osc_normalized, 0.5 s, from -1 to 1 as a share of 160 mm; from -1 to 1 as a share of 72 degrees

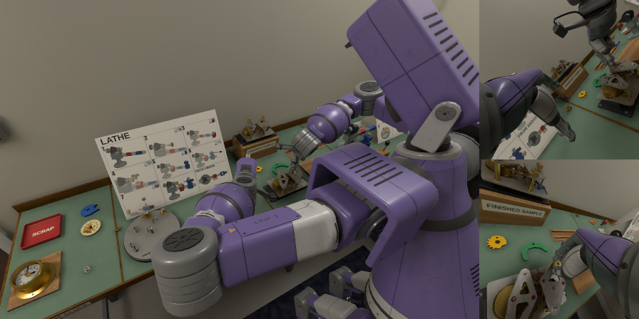R 427 -1 75, 1 1 -100, 72 -70 0, 9, tips 14 35 124, 24 58 125, 6 58 125, -10 42 56. L 419 215 119, 42 -19 -89, -74 49 -45, 96, tips 15 12 123, 24 -105 124, 6 -106 125, -10 -40 66. Base. Camera -74 507 713, 66 -34 -67, -46 -89 0

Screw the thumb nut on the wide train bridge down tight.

[-0.001, 0.005, 0.004, -0.001, -0.003, -0.133, 1.00, 0.008, 0.002, 0.002, -0.002, -0.008, 0.000, 0.000, 0.000, 0.000, 0.000, 0.006, 0.000, 0.000, 0.000, 0.000, 0.000, 0.000, 0.000, -1.00, 0.000, 0.000, 0.000, 0.000, 0.000, 0.000, 0.000, 0.000, 0.000, 0.000, 0.000, 0.000, 0.000, 0.000, 0.000]
